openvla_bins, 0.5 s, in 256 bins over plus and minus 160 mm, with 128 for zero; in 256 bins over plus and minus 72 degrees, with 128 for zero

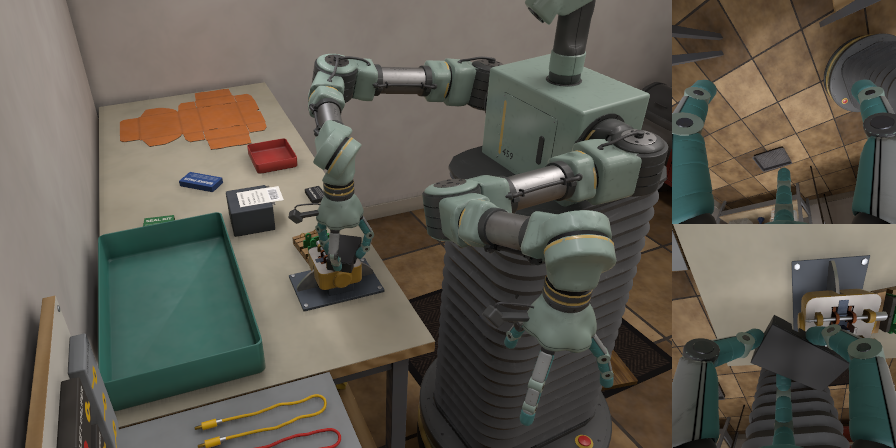R 12 66 1269, 4 83 55, 27 -54 80, 53, tips 0 -32 146, 31 17 146, -32 18 146. L 307 222 885, 4 83 56, -43 -49 76, 142, tips 0 82 147, 71 -41 147, -71 -41 147. Base. Camera 903, -4 -83 -55

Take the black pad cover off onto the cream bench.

141 166 123 127 97 107 67 128 128 128 127 129 128 128 128 128 128 128 128 128 128 128 255 128 128 128 128 128 128 128 128 128 128 128 128
